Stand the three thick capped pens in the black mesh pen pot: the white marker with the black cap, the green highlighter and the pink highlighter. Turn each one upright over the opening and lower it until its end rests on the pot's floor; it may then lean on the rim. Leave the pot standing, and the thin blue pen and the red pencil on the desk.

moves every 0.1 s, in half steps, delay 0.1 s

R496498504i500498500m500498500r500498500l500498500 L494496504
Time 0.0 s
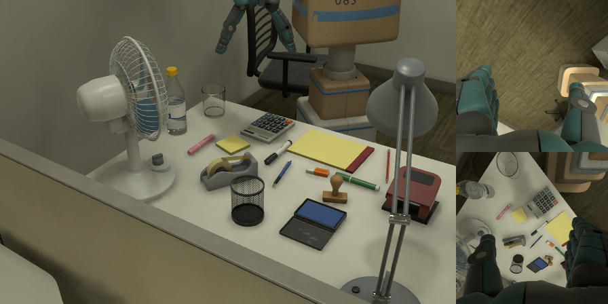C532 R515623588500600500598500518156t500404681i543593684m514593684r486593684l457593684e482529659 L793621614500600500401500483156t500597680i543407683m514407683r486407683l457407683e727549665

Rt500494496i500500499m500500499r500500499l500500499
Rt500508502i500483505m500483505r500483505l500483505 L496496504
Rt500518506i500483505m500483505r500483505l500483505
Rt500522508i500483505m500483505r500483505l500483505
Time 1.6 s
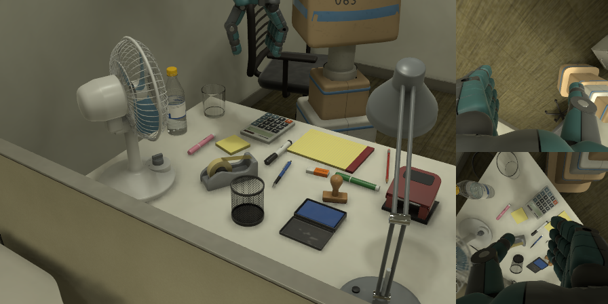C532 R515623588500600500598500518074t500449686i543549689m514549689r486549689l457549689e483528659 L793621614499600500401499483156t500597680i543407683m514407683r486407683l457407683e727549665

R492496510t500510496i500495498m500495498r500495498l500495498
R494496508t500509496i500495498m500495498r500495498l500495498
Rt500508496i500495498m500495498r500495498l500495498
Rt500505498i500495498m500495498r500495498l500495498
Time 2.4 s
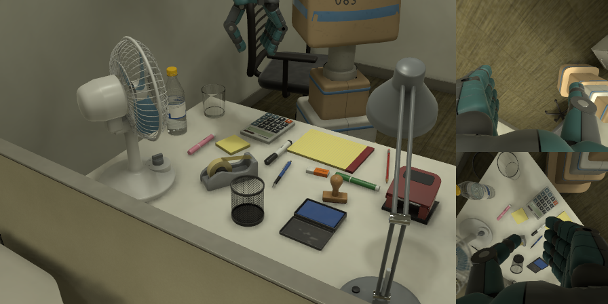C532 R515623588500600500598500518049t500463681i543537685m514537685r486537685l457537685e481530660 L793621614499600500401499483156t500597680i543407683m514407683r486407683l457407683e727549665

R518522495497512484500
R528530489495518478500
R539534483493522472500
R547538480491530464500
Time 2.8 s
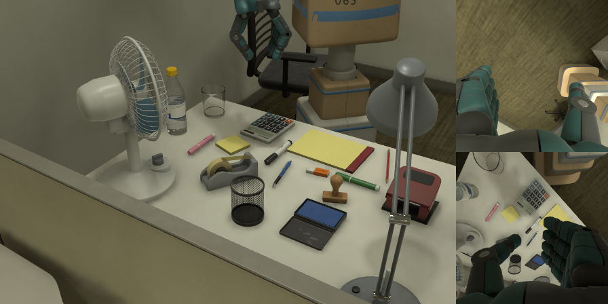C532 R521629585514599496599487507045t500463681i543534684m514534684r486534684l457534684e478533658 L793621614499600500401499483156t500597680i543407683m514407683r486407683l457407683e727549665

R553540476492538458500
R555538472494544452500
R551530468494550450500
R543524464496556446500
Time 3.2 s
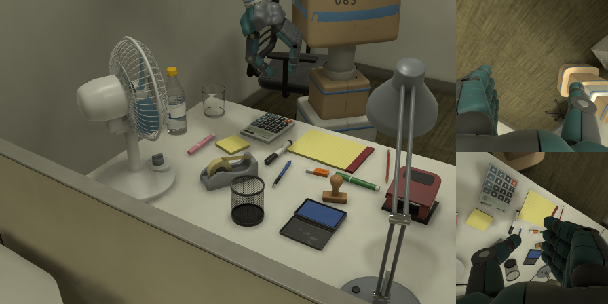C532 R534637578541590484588457480045t500463681i543534684m514534684r486534684l457534684e472542656 L792621614499600500401499483156t500597680i543407683m514407683r486407683l457407683e727549665

R534520459498562442500
R518514457500566442500
R500510456502570442500
R482510459504572442500
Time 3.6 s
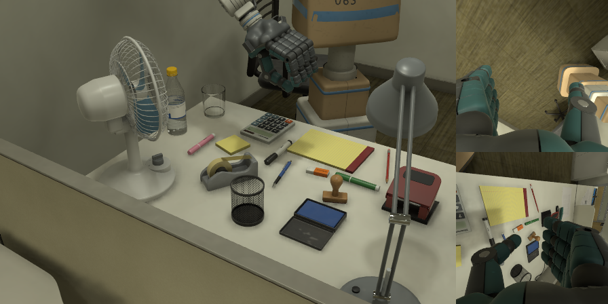C532 R541642567561568459545428447045t500463681i543534684m514534684r486534684l457534684e463557657 L792621614499600500401499483156t500597680i543407683m514407683r486407683l457407683e727549665

R461510462506572442500
R443512470508572444500
R431516479508570448500
R420520487508566454500
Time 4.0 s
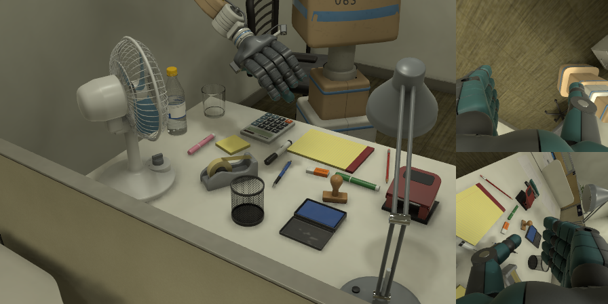C532 R533645558554546430480426436045t500463681i543534684m514534684r486534684l457534684e457573664 L792621614499600500401499483156t500597680i543407683m514407683r486407683l457407683e727549665

R416522497508560460500
R418522507505556464500
R425522513505550468500
R433520515505542474500
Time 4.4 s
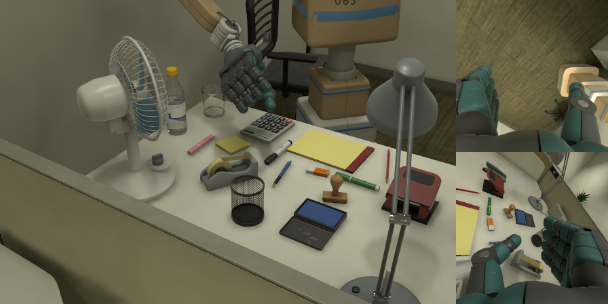C532 R516651556532537413434443452045t500463681i543534684m514534684r486534684l457534684e454584672 L792621614499600500401499483156t500597680i543407683m514407683r486407683l457407683e727549665

R443516516505532482500
R459510514502522488500
R476504511500514494500
R490498508500506498500
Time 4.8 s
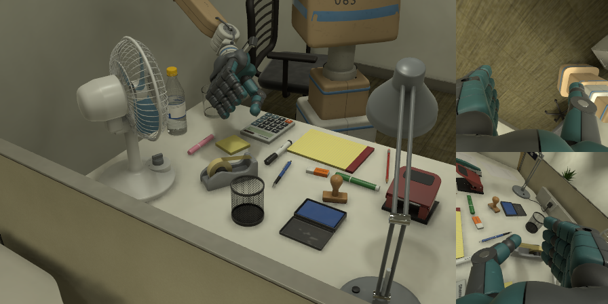C532 R506655558517536408418454467045t500463681i543534684m514534684r486534684l457534684e453589677 L792621614499600500401499483156t500597680i543407683m514407683r486407683l457407683e727549665

hold
hold
hold
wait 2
R498492504
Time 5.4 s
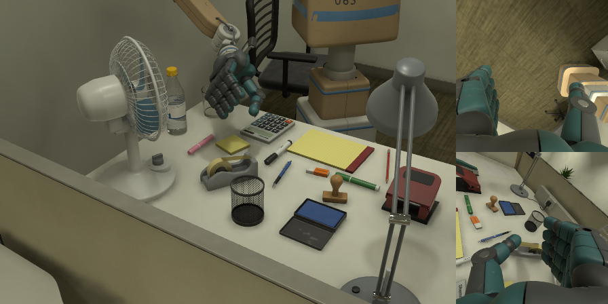C532 R505656558516536408417454468045t500463681i543534684m514534684r486534684l457534684e453590678 L792621614499600500401500483156t500597680i543407683m514407683r486407683l457407683e727549665

hold
hold
hold
R494494500500502500500t500506500i500495500m500495500r500495500l500495500
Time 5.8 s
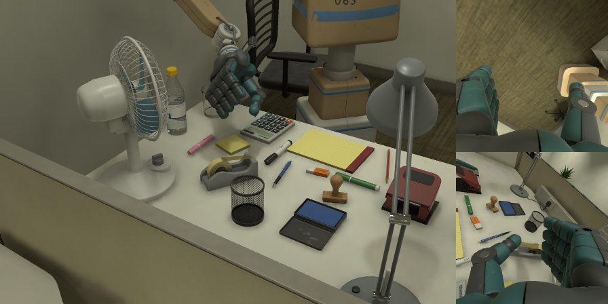C532 R505655558516536408417454468045t500463681i543534684m514534684r486534684l457534684e453589677 L792621614499600500401500483156t500597680i543407683m514407683r486407683l457407683e727549665

R490494496500504500500
R483494485498510500500t500502499i500499500m500499500r500499500l500499500
R475494475496518502500t500504499i500499500m500499500r500499500l500499500
R467496473498532502500t500502500i500498500m500498500r500498500l500498500
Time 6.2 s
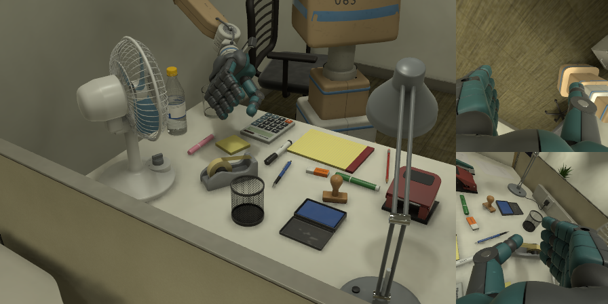C532 R504655556512536408416454471038t500467681i543530683m514530683r486530683l457530683e453595679 L792621614499600500401499483156t500597680i543407683m514407683r486407683l457407683e727549665

R463500477500544502500t500504500i500498500m500498500r500498500l500498500
R468506489504550500500t500506498i500497499m500497499r500497499l500497499
R472510501508552498500t500501500i500499500m500499500r500499500l500499500
R474512511514552497500t500499500
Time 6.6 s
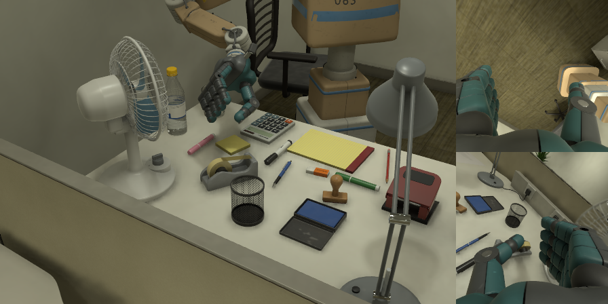C532 R496656550484537408412453497034t500469680i543529683m514529683r486529683l457529683e460626680 L792621614500600500401500483156t500597680i543407683m514407683r486407683l457407683e727549665

R475512519520550495500
R475514527526548489500
R473518533531548485500
R469518537537542479500
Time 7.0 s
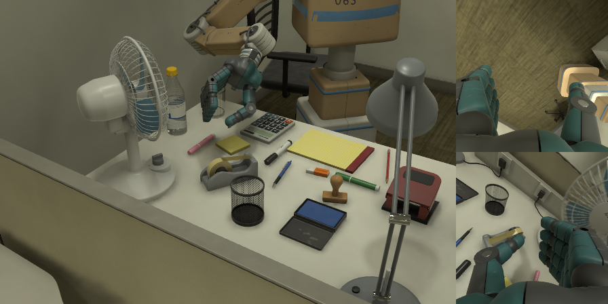C532 R491660554456551426413456522033t500469680i543528683m514528683r486528683l457528683e475647669 L793621614499600500401500483156t500597680i543407683m514407683r486407683l457407683e727549665

R467520537539534475500
R465518537539526471500
R465520537537520469500
R463520535537514467500
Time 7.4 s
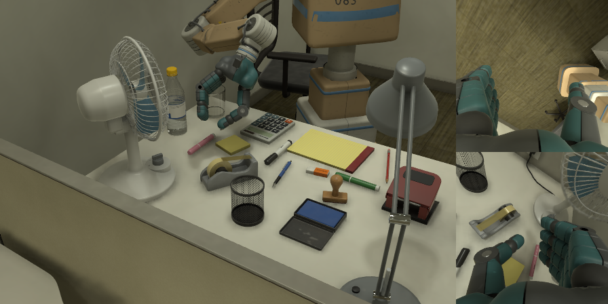C532 R485666562452576456412463531033t500469680i543528683m514528683r486528683l457528683e472639656 L793621614499600500401500483156t500597680i543407683m514407683r486407683l457407683e727549665

R461524535535508465500
R459530532534502461500
R455534530532496457500
R453536522528494459500
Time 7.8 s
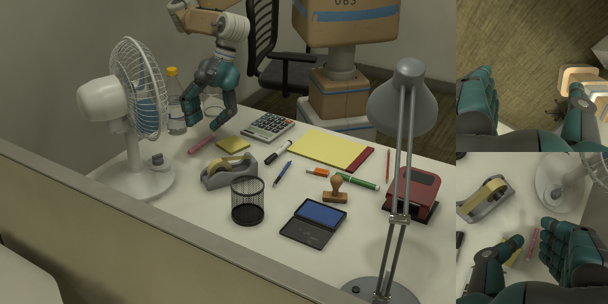C532 R479673569473594482407478529033t500469680i543528683m514528683r486528683l457528683e462619656 L792621614499600500401499483156t500597680i543407683m514407683r486407683l457407683e727549665

R455534514521492465500
R464528507513492474500
R476520505509494484500
R488510504
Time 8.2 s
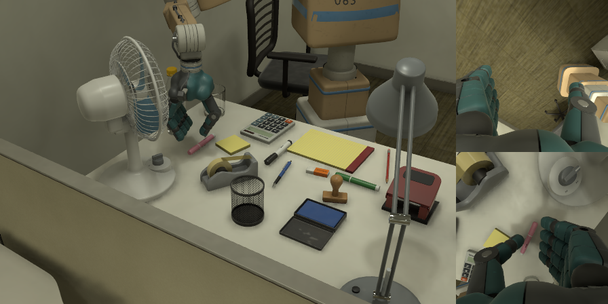C532 R470681572500600498402500521033t500469680i543528683m514528683r486528683l457528683e460615656 L792620614499600500401500483156t500597680i543407683m514407683r486407683l457407683e727549665

R498500504500500500500
hold
hold
R498496502
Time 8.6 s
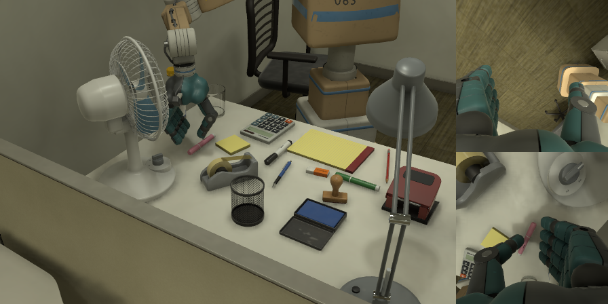C532 R469682572503600500402503520033t500469680i543528683m514528683r486528683l457528683e461616656 L792620614500600500401500483156t500597680i543407683m514407683r486407683l457407683e727549665

hold
R498500494
R495506482500498500500
R493516478500496500500
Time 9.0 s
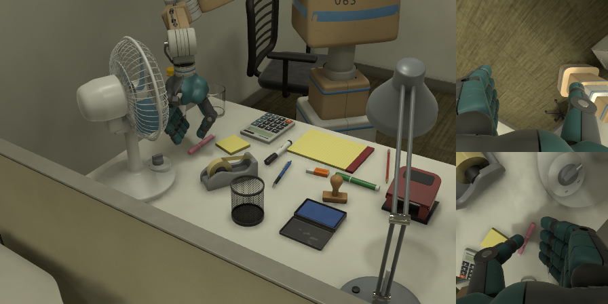C532 R468682572502600500402502520033t500469680i543528683m514528683r486528683l457528683e461616655 L792620614500600500401500483156t500597680i543407683m514407683r486407683l457407683e727549665

R495528484
R496534492500498500500
R498534498
R500528502
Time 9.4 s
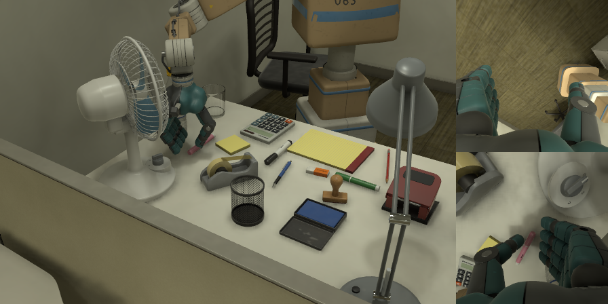C532 R467689567503600500402503518033t500469680i543528683m514528683r486528683l457528683e465624651 L792621614500600500401500483156t500597680i543407683m514407683r486407683l457407683e727549665

R500520502
R498508502
R500502502
hold
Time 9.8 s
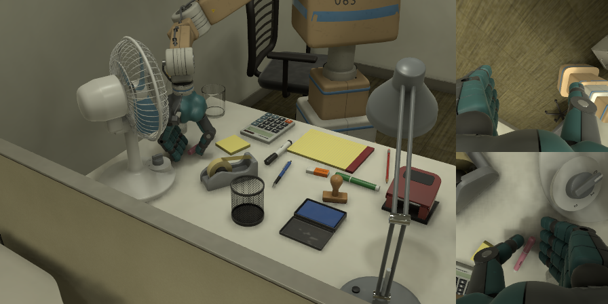C532 R467694567503600500402503518033t500469680i543528683m514528683r486528683l457528683e467627650 L792620614500600500401500483156t500597680i543407683m514407683r486407683l457407683e727549665

hold
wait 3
R502498502
hold
hold
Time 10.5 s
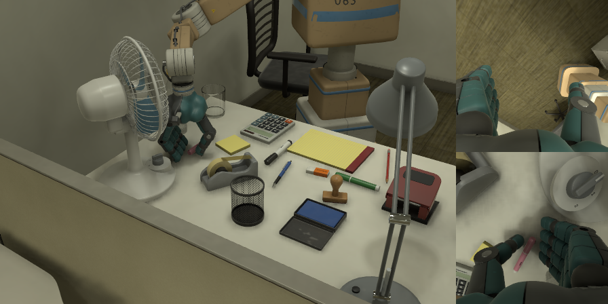C532 R467694567503600500402503518033t500469680i543528683m514528683r486528683l457528683e467627650 L792621614500600500401500483156t500597680i543407683m514407683r486407683l457407683e727549665

hold
R500498502
R498500502
hold
hold
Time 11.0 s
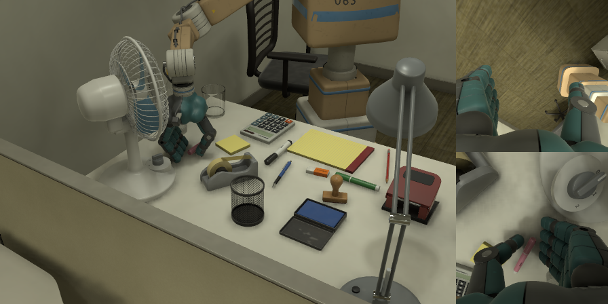C532 R467694567503600500402503518033t500469680i543528683m514528683r486528683l457528683e467628650 L792621614500600500401500483156t500597680i543407683m514407683r486407683l457407683e727549665

hold
R500500504
R500502506
Ri500501500
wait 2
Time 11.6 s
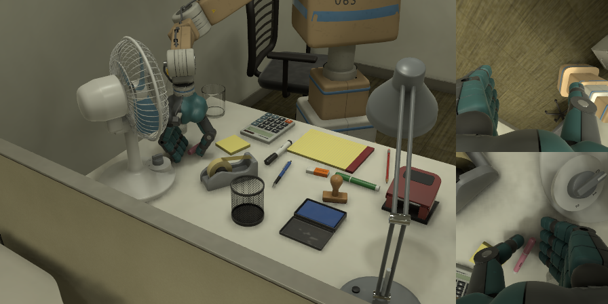C532 R467695567502600499402502518033t500469680i543528683m514528683r486528683l457528683e467628651 L792621614499600500401500483156t500597680i543407683m514407683r486407683l457407683e727549665

R500500506t500504500i500495500m500495500r500495500l500495500
R500498510
R500500508t500504500
R500502506t500504500i500495500m500495500r500495500l500495500
Rt500504500i500495500m500495500r500495500l500495500
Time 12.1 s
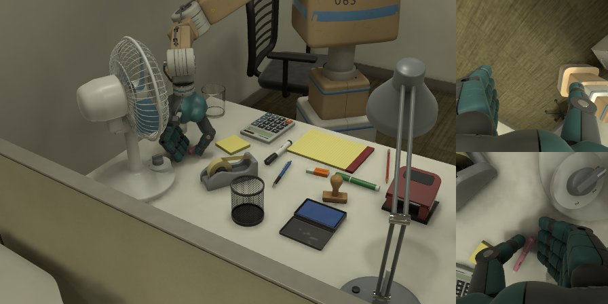C532 R467695568502600500402502518026t500472680i543524683m514524683r486524683l457524683e467627652 L792621614500600500401500483156t500597680i543407683m514407683r486407683l457407683e727549665

Rt500504500
R502502502t500504500i500495500m500495500r500495500l500495500
Rt500504500i500495500m500495500r500495500l500495500
Rt500504500
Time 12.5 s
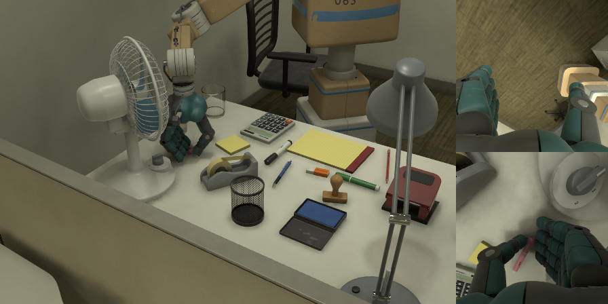C532 R467695568502600500402502518017t500476680i543519683m514519683r486519683l457519683e467627652 L792621614499600500401500483156t500597680i543407683m514407683r486407683l457407683e727549665

Rt500504500i500495500m500495500r500495500l500495500
Rt500504500i500495500m500495500r500495500l500495500
Rt500504500
Rt500499500i500495500m500495500r500501500l500495500
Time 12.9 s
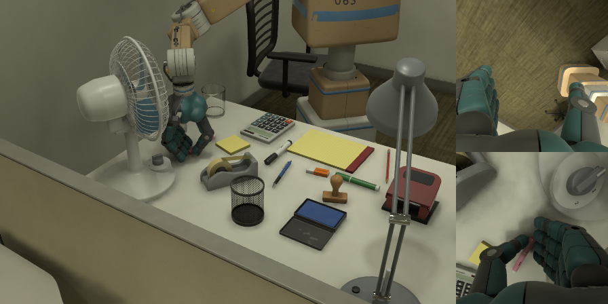C532 R467695568502600499402502518009t500479680i543514683m514514683r486514683l457514683e467627652 L792621614499600500401500483156t500597680i543407683m514407683r486407683l457407683e727549665

Ri500495500m500495500l500495500
Ri500495500m500495500l500495500
Rt500503499i500499499m500499499r500499499l500499499
Rt500509497i500498499m500498499r500498499l500498499
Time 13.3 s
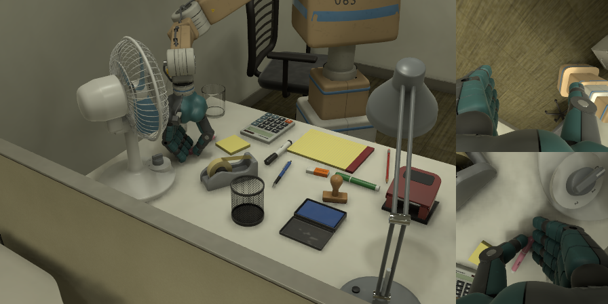C532 R467694568502600499402502518009t500477680i543512684m514512684r486512684l457512684e467627652 L792621614499600500401500483156t500597680i543407683m514407683r486407683l457407683e727549665

Rt500514495i500497498m500497498r500497498l500496498
Rt500514495i500496498m500496498r500496498l500495498
R500494504t500512496r500495498
R502486502i500495498m500495498
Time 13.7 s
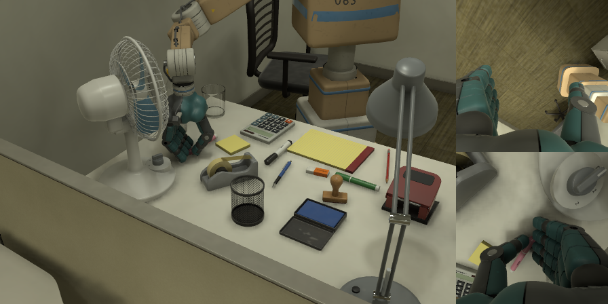C532 R467695568502600500402502518005t500481679i543512683m514512683r486512683l457512683e467627652 L792621614499600500401500483156t500597680i543407683m514407683r486407683l457407683e727549665

R506478494498498500500
R513474486494494502500
R519464477492490504500
R525452465488488506500
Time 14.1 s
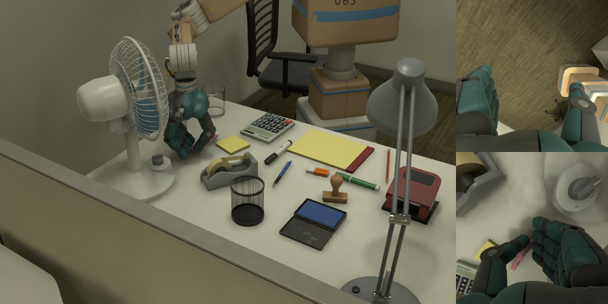C532 R469690566502600497401502515005t500481679i543512683m514512683r486512683l457512683e466626651 L792620614500600500401500483156t500597680i543407683m514407683r486407683l457407683e727549665

R534438451484486509500
R540428444478484511500
R540424438473484513500
R539424433471486515500
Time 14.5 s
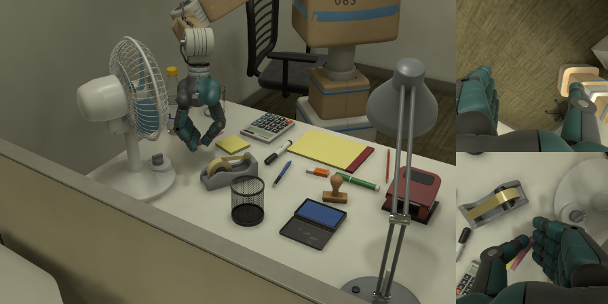C532 R477677554495598483400496504005t500481679i543512683m514512683r486512683l457512683e467624647 L792621614500600500401500483156t500597680i543407683m514407683r486407683l457407683e727549665

R539428433469490515500
R539430431465490515500
R539432429463490515500
R539436429463492515500
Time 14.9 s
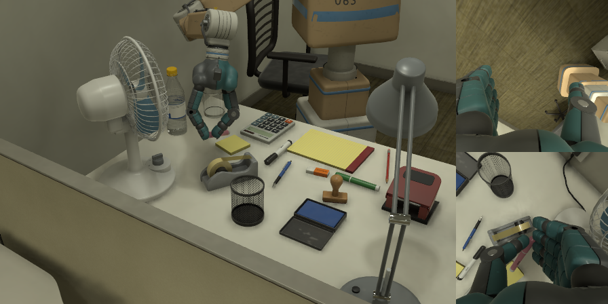C532 R485661538486590459401484498005t500481679i543512683m514512683r486512683l457512683e469624642 L792621614500600500401500483156t500597680i543407683m514407683r486407683l457407683e727549665

R541442430463494517500
R545448428463496517500
R549454430463498517500
R553462432463498519500
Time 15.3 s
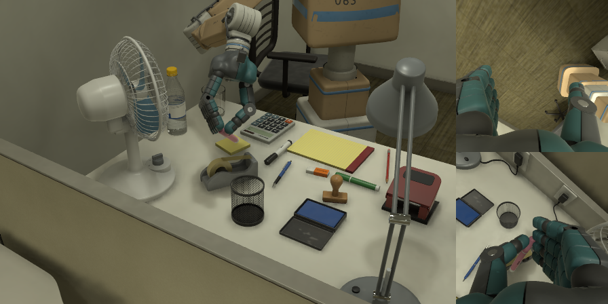C532 R494649521478574436404472500005t500481679i543512683m514512683r486512683l457512683e477631635 L792621614500600500401500483156t500597680i543407683m514407683r486407683l457407683e727549665

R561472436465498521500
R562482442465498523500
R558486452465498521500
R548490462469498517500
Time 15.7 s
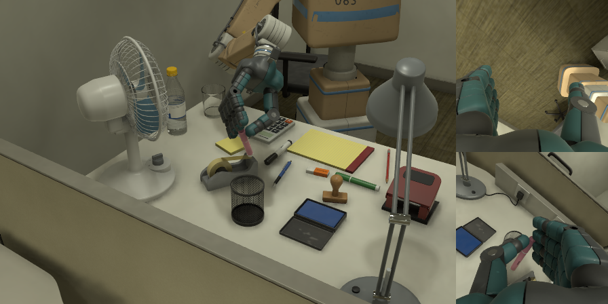C532 R507643507470551420409458508005t500481679i543512683m514512683r486512683l457512683e496646628 L793621614500600500401500483156t500597680i543407683m514407683r486407683l457407683e727549666

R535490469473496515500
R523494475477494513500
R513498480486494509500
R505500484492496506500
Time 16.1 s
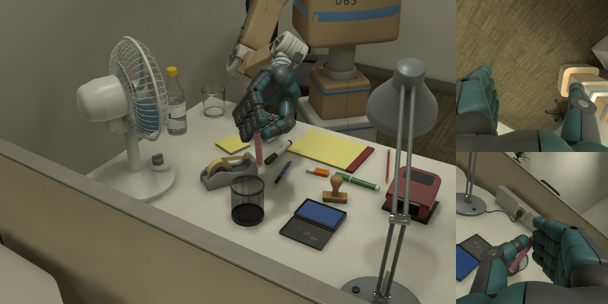C532 R515640500468532411414451513002t500483679i543510683m514510683r486510683l457510683e509655629 L793621614499600500401499483156t500597680i543407683m514407683r486407683l457407683e727548666

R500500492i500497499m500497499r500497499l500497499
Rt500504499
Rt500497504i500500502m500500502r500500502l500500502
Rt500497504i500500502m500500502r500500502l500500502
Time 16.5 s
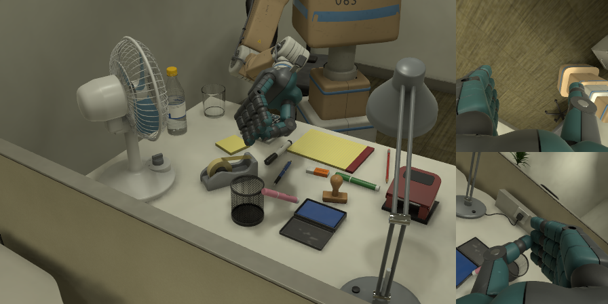C532 R516641498468530410415450514000t500489677i543507682m514507682r486507682l457507682e511656629 L793621614499600500401499483156t500597680i543407683m514407683r486407683l457407683e727548666

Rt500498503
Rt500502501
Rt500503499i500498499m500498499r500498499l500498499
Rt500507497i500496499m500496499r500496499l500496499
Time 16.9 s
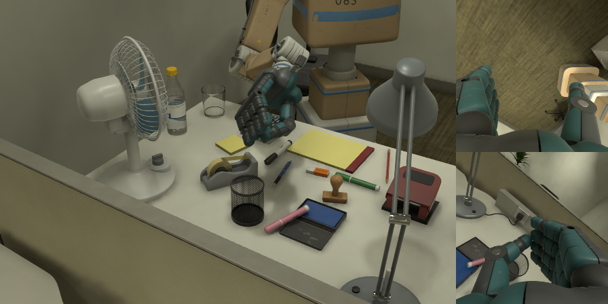C532 R515641498468530410415450514000t500487680i543508684m514508684r486508684l457508684e511656629 L793621614499600500401499483156t500597680i543407683m514407683r486407683l457407683e727548666

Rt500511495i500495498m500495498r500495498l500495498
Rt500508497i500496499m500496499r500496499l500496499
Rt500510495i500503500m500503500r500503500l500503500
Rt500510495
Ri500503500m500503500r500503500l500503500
